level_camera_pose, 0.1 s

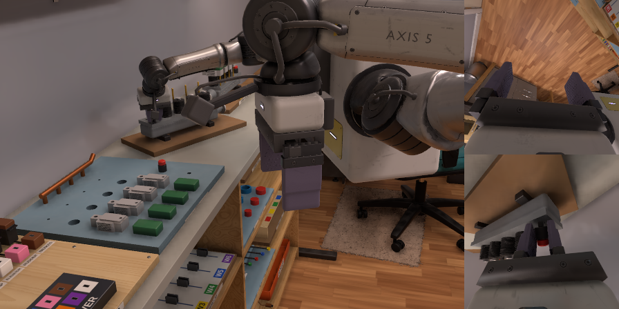R -275 465 1544, -16 89 43, -94 -1 -33, 22. L 51 237 519, 0 100 0, -16 0 99, 94. Base. Camera 1476, -2 37 93, 100 5 0
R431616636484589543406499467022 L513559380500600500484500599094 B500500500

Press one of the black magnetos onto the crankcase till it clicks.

R432617635484589543406500466000
